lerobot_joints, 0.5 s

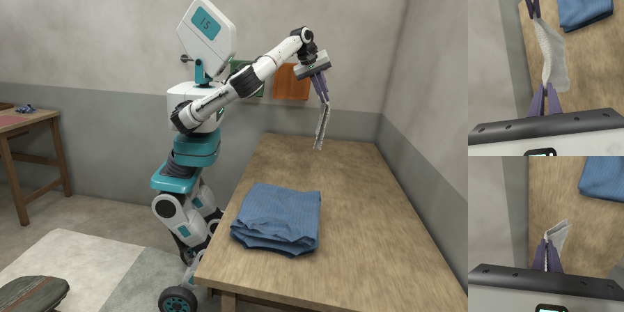R joints 125 26 -87 73 -79 89 -34, 578 -103 1212, 48 18 -86, -87 13 -47, 5. L joints 119 23 -81 60 -77 89 -59, 607 97 1213, 41 -33 -85, -87 13 -47, 9. Torso joints 305. Base. Camera 359 -1303 1432, -10 92 -38, 99 12 3
{"right_j1.pos": 125.4, "right_j2.pos": 25.7, "right_j3.pos": -87.3, "right_j4.pos": 73.3, "right_j5.pos": -79.3, "right_j6.pos": 88.7, "right_j7.pos": -34.2, "right_grip.pos": 4, "left_j1.pos": 119.4, "left_j2.pos": 22.9, "left_j3.pos": -80.6, "left_j4.pos": 60.2, "left_j5.pos": -77.3, "left_j6.pos": 89.4, "left_j7.pos": -59.3, "left_grip.pos": 7, "t1.pos": 304.6, "forward.pos": 0.0, "left.pos": 0.0, "turn_left.pos": 0.0}

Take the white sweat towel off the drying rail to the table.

{"right_j1.pos": 116.6, "right_j2.pos": 22.8, "right_j3.pos": -89.6, "right_j4.pos": 63.0, "right_j5.pos": -84.1, "right_j6.pos": 80.2, "right_j7.pos": -43.4, "right_grip.pos": 0, "left_j1.pos": 112.3, "left_j2.pos": 14.9, "left_j3.pos": -82.9, "left_j4.pos": 45.2, "left_j5.pos": -81.3, "left_j6.pos": 81.8, "left_j7.pos": -67.7, "left_grip.pos": 4, "t1.pos": 304.5, "forward.pos": 0.0, "left.pos": 0.0, "turn_left.pos": 0.0}
